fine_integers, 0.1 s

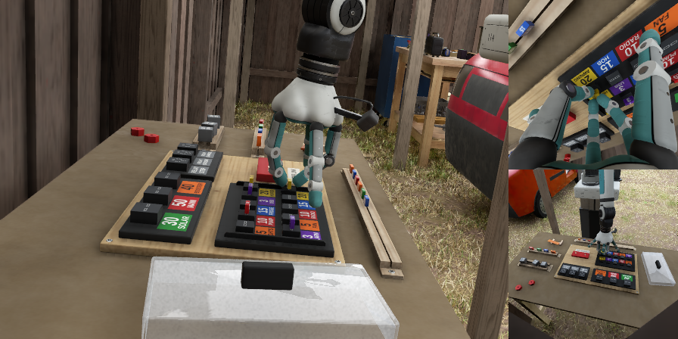R 513 161 910, 14 -1 -99, 99 -4 14, 11, tips 0 -11 144, 98 -31 142, 8 12 147, -8 12 147, -100 -33 140. Base. Camera 592 1028 1153, -3 -96 -26, -100 0 8
51341,16097,90971,21882,21053,1478,1075,0,-1134,14410,9760,-3142,14163,787,1202,14683,-803,1195,14669,-9993,-3252,13998,0,0,0

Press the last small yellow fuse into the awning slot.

51362,16113,91187,21886,21051,1475,1282,0,-1249,14563,10548,-3406,13588,837,1238,14698,-843,1240,14675,-10862,-3509,13334,0,-1,0
